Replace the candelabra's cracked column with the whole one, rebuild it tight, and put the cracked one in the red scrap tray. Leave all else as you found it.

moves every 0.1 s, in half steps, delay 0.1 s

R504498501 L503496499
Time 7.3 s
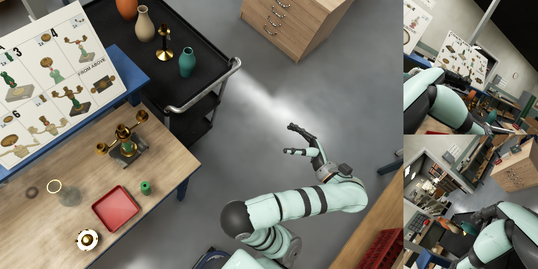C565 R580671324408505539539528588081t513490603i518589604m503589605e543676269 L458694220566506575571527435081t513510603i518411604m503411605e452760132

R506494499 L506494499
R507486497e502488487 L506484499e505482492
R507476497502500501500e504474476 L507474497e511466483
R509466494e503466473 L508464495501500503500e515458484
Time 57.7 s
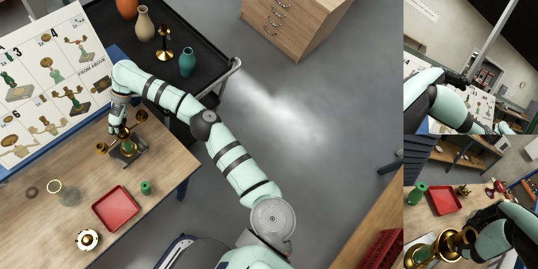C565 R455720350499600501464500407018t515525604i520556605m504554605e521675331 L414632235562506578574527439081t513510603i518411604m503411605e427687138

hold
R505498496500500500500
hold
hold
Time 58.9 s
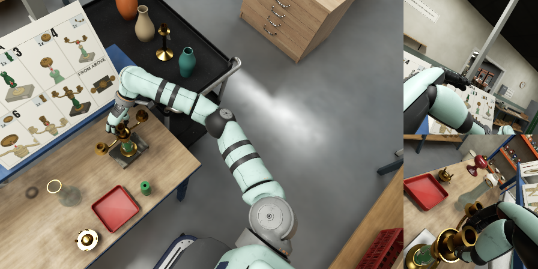C565 R455720350501600501424501435024t513521605i521558605m505557605e538681339 L414632236562506578574527439081t513510603i518411604m503411605e427687138

R502496497499604502500m501503500
R501498498499604502500t499498500
R501498498499602502500
R501498498501600503500
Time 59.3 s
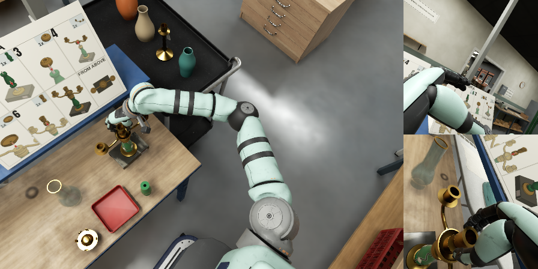C565 R456720349501600500402501517031t513517605i520561605m505561605e552675343 L414632235562506578574527439081t513510603i518411604m503411605e427687138

R503498499502602501500
R503498499500604500500
R501496498500604500500
R501496498501602498500
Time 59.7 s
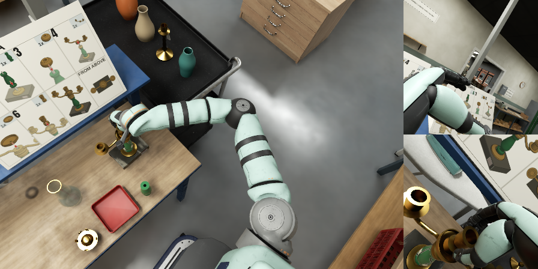C565 R456720349500600499434501575032t513517605i520562605m506561605e546673342 L414632235562506578574527439081t513510603i518411604m503411605e427687138

R503498499502602497500
R503498499502602497500e410466463
R503496499501600498500
R504496498499596497500e410456448
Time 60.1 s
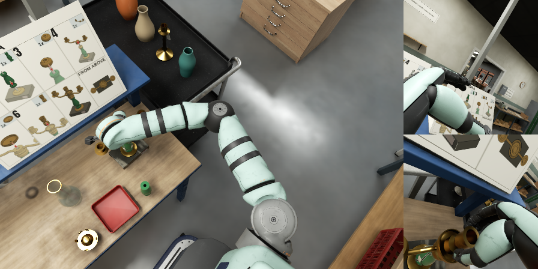C565 R456720349499600499505501600032t512517605i520562605m506561605e529668337 L414632235562506578574527439081t513510603i518411604m503411605e427687138

R503500495499580494500e414424434
R504496498501566496500e417414422 Le498500503
R502486504502546501500e442444438
R501486503502520501500e475482469
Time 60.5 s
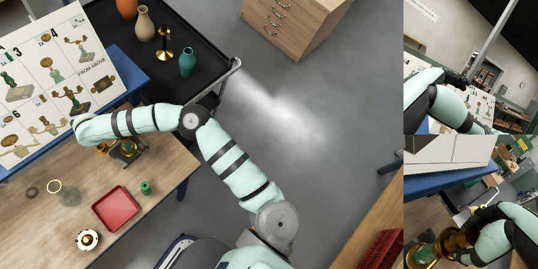C565 R456721349501600500566500575032t512517605i520562605m506561605e510651321 L414632235562506578574527439081t513510603i518411604m503411605e427687138

R503492502500504500500e492498490
hold
Rt500501500
Rt500506500i500495500m500496500
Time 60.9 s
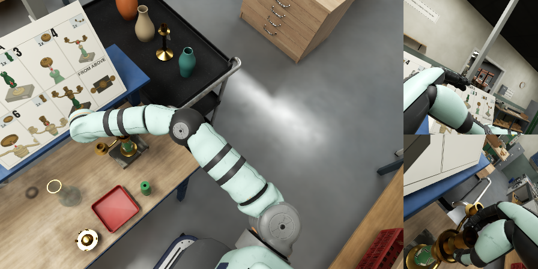C565 R456720349500600500569500572032t512517605i520562605m506561605e509651320 L414632235562506578574527439081t513510603i518411604m503411605e427687138

hold
Rt500505500i500495500m500496500
Rt500505500i500495500m500496500
Ri500495500m500496500
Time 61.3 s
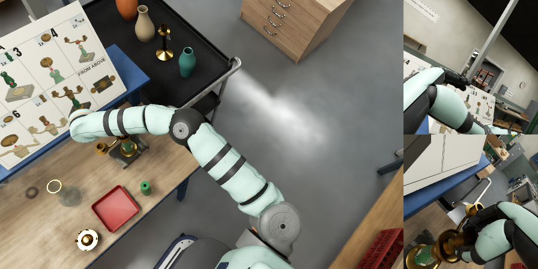C565 R455720349500600500569500572023t513522605i520557605m506558605e509651320 L414632235562506578574527439081t513510603i518411604m503411605e427687138

Rt500503499i500499500m500499500
Rt501509497i499496498m500497498
Rt502516494i499494497m499494497
Rt502517494i499493497m499493497
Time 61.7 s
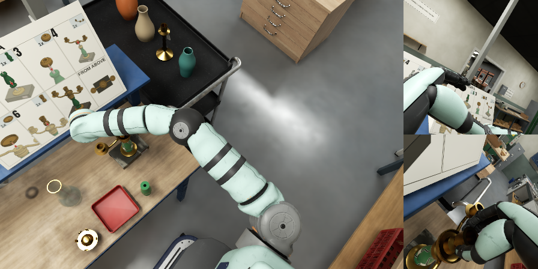C565 R456720349500600500569500572020t513523604i520555605m506556605e509651320 L414632235562506578574527439081t513510603i518411604m503411605e427687138

Rt501517495i499492498
Rt501516495
hold
Rm500493498
hold
R504496501500490500500
R504496501500472500500
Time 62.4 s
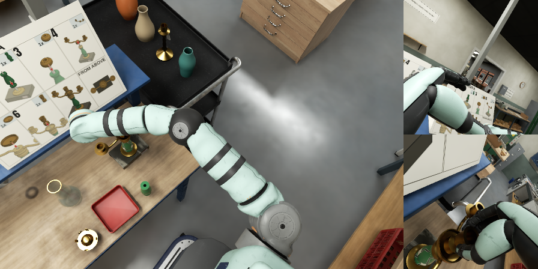C565 R455720349500600500569500572018t513525604i520555605m505556605e509651320 L414632235562506578574527439081t513510603i518411604m503411605e427687138

R504496501500446500500
R504496501499416502500
R504496501499400502500
R504496501499396502500
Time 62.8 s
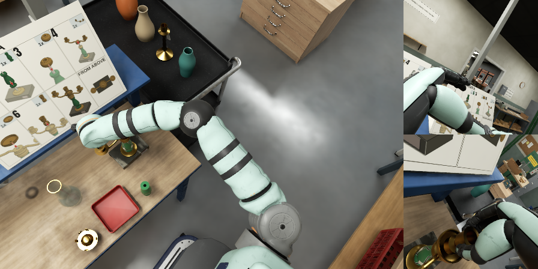C565 R455720349501600500526500597018t513524604i520555605m505556605e521647329 L414632235562506578574527439081t513510603i518411604m503411605e427687138

R504496501499394502500
R504496501499394502500
R503496502499394502500e582518535
R502496501499394502500
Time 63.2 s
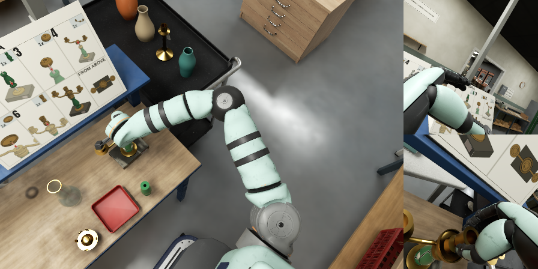C565 R456720349501600500458501591018t514524604i520555605m505556605e535650337 L414632235562506578574527439081t513510603i518411604m503411605e427687138

R503496499501396503500t499516495
R503496502499400502500
R502496501499402502500e525544514
R502496501499402502500
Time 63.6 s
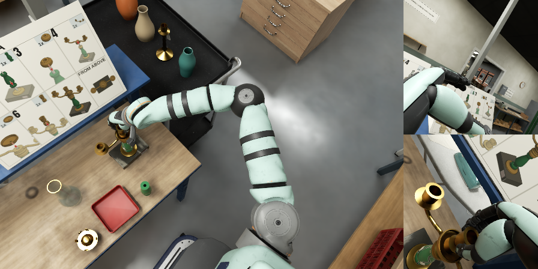C565 R456720349502600500404502526018t513524604i520555605m505556605e549657342 L414632235562506578574527439081t513510603i518411604m503411605e427687138

R501496503499400502500
R502496501498396503500
R500496500496394502500
R500496500499394502500e403550470
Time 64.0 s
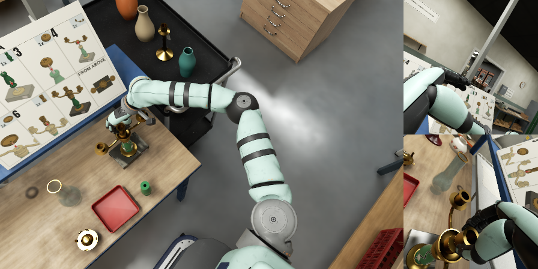C565 R456720349501600501412501452018t513525604i520555605m505556605e542670341 L414632235562506578574527439081t513510603i518411604m503411605e427687138

R498496499499400502500e384544451
R499496497500416500500e379524440
R503498495500440500500
R504498493498470499500
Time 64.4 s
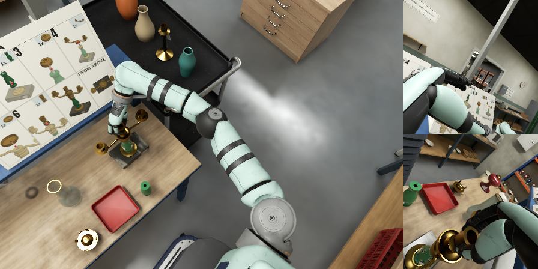C565 R456720350499600500462500408018t514525604i521555605m505556605e521675331 L414632236562506578574527439081t513510603i518411604m503411605e427687138

hold
R502498497501498498500t498515495
hold
hold
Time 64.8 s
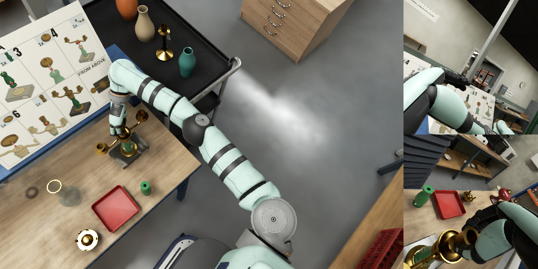C565 R456720350500600500469500405018t513525604i520555605m505556605e517674329 L414632235562506578574527439081t513510603i518411604m503411605e427687138

R501496496500504500500t499509497i499495498m500495498
R501498496500510500500t500502500i500499500m500499500e512514508
R501498498500526500500t501500500i500501500m500501500e536524521
R501496498500548500500t500499500i500502500m500502500
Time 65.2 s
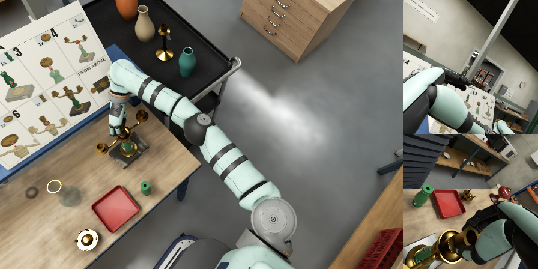C565 R456720349500600500464501407020t513523604i521555605m505556605e522677332 L414632235562506578574527439081t513510603i518411604m503411605e427687138

R503496499499574502500t500499500i500503500m500503500
R506496499499594502500t500498500i500503500m500503500
R506498499499602502500t500496500i500505500m500504500
R504496498498602503500t500495500
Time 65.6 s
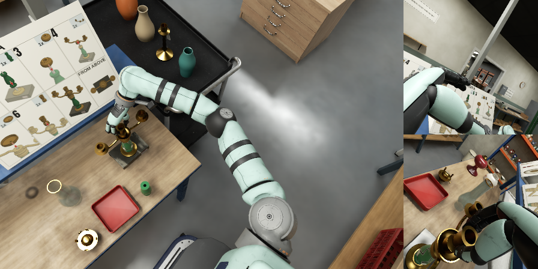C565 R455720350501600501424502435024t513521604i521558605m505559605e538680339 L414632235562506578574527439081t513510603i518411604m503411605e427687138

R502496497498602503500i499502500
R502498497499602502500t500498500
R501498496499602502500e514476504
R501498498499602502500m501500500
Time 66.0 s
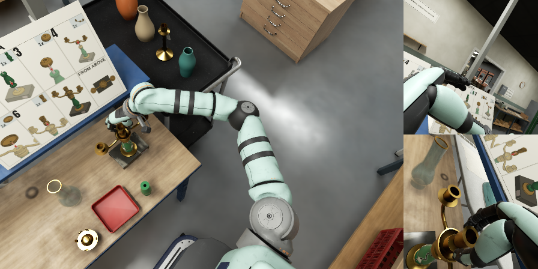C565 R456720349501600500400501507032t513517604i520561605m505561605e552676343 L414632235562506578574527439081t513510603i518411604m503411605e427687138

R501496498499602502500
R501496498502604501500
R500496500503604499500
R501496498501602498500
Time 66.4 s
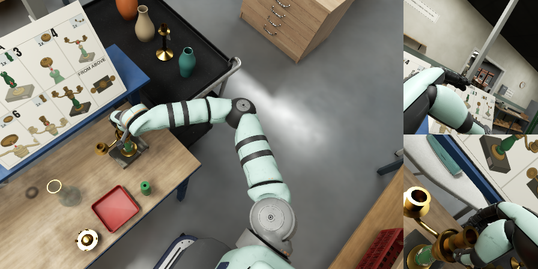C565 R456720349500600499434501575032t513517604i520561605m506561605e546673342 L414632235562506578574527439081t513510603i518411604m503411605e427687138

R503498499499602497500
R503498499499602497500e411468464
R501496498502600497500
R502496497501594496500e412456448
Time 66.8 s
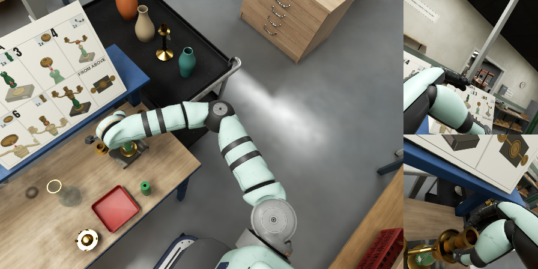C565 R456720349499600499515501599032t513517604i520561605m506561605e525666334 L414632235562506578574527439081t513510603i518411604m503411605e427687138

R504498493499580497500e413422436
R504494498501568498500e419414423 Le500500500
R502486504502546501500e442446438
R501486503502520501500e471480467
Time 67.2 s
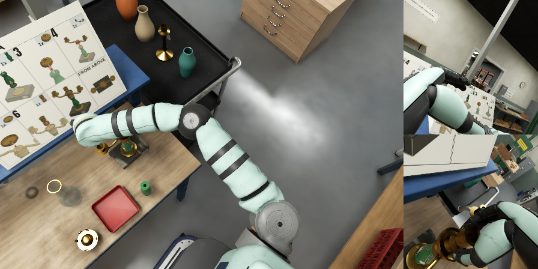C565 R456720349500600500566500575032t513517604i520561605m506561605e510651321 L414632235562506578574527439081t513510603i518411604m503411605e427687138

hold
R504498501
Rt500501500
Rt500505500i500496500m500495500
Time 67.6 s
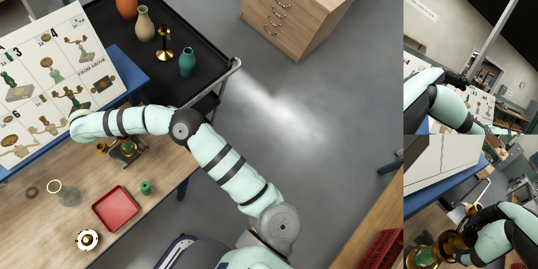C565 R456720349500600501569500572032t513517604i520561605m506561605e509650320 L414632235562506578574527439081t513510603i518411604m503411605e427686138

hold
Rt500505500i500496500
Rt500504500i500496500m500495500
Rt500504500i500496500m499500500
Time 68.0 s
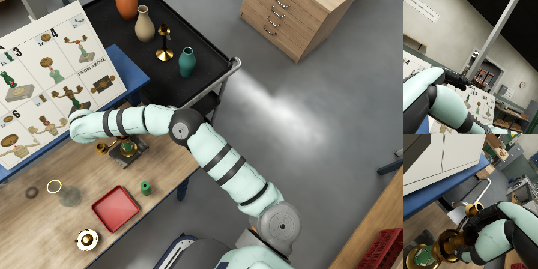C565 R455720349500600501569500572023t513522604i520558605m506557605e509650320 L414632235562506578574527439081t513510603i518411604m503411605e427687138

Rt500501500i500501500
Rt500506498i500498499m500497498
Rt501513496i499494498m500493498
Rt502517494i499491497m500491497
Rt502515495
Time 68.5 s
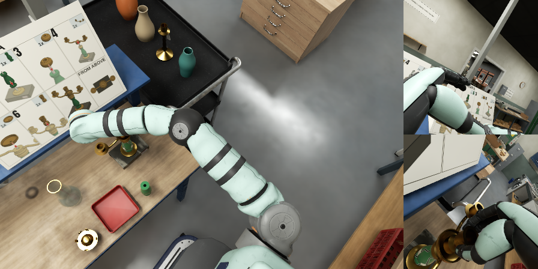C565 R456720349500600500569500572018t513525604i520556605m505555605e509650320 L414632235562506578574527439081t513510603i518411604m503411605e427687138

Rt502515495i499491498
hold
R504496501500490500500i499492498
R504496501500472500500
R503496502499444502500
R503496502499416502500
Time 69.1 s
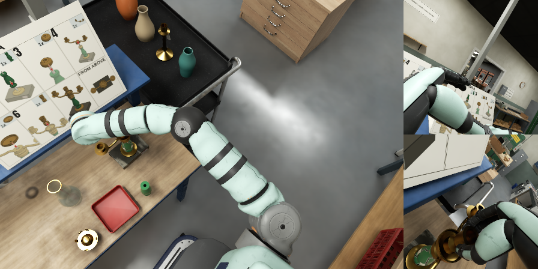C565 R456720349500600500557499582018t513525604i520556605m505555605e513648323 L414632235562506578574527439081t513510603i518411604m503411605e427687138

R503496502500402500500
R503496502500396500500
R502498501499394502500
R502496501499394502500
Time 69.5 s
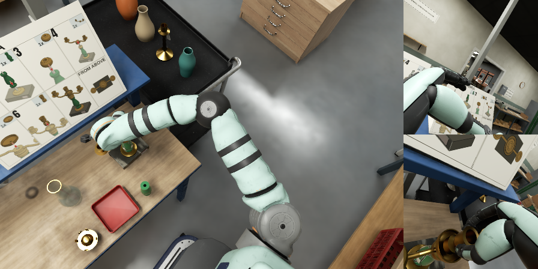C565 R456720349501600500486500599018t513524604i520556605m505555605e531648335 L414632235562506578574527439081t513510603i518411604m503411605e427687138

R502496501499394502500
R503496499499396502500
R503496499499398502500e557518518
R501498498499400502500 Le498506506
